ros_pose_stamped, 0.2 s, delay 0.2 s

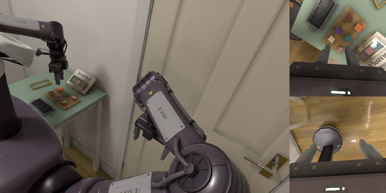R 390 -210 1097, 0 0 -100, 0 -100 0, 110. L 460 416 1006, -1 -1 -100, 81 58 -1, 39. Base. Camera -35 -396 1663, 68 40 -61, 60 -78 17
right_pose: {position: {x: 0.3902, y: -0.2097, z: 1.0972}, orientation: {x: 1.000, y: 0.000, z: -0.001, w: 0.000}}
right_gripper: {position: 0.1100}
left_pose: {position: {x: 0.4596, y: 0.4155, z: 1.0056}, orientation: {x: -0.458, y: -0.889, z: 0.005, w: 0.001}}
left_gripper: {position: 0.0386}
base: {forward: 0.0000, left: 0.0000, turn_left: 0.000}

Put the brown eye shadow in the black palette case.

right_pose: {position: {x: 0.3903, y: -0.2098, z: 1.0971}, orientation: {x: 1.000, y: 0.000, z: 0.000, w: 0.000}}
left_pose: {position: {x: 0.4465, y: 0.4771, z: 0.9418}, orientation: {x: -0.630, y: -0.776, z: -0.001, w: 0.002}}
base: {forward: 0.0000, left: -0.0001, turn_left: -0.001}
